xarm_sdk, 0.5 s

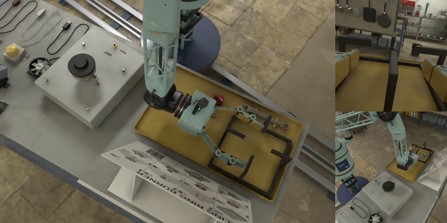R 573 700 850, -19 97 -16, 98 19 -1, 134. Camera 1026 701 1833, -34 -26 -90, -64 77 2
arm.set_servo_cartesian([572.9, 700.5, 850.4, -177.8, -81.0, 99.0])
arm.set_gripper_position(649)

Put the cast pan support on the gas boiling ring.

arm.set_servo_cartesian([568.9, 724.4, 849.7, -178.4, -80.9, 99.4])
